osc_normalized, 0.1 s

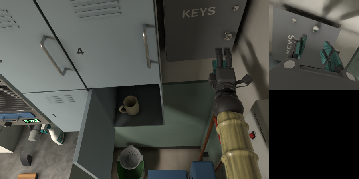R 1006 153 415, 79 61 -2, -2 -1 -100, 56. Camera 458 -79 981, 31 53 -79, 72 -67 -16

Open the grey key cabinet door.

[0.123, 0.051, 0.002, 0.001, 0.010, -0.011, 0.01]
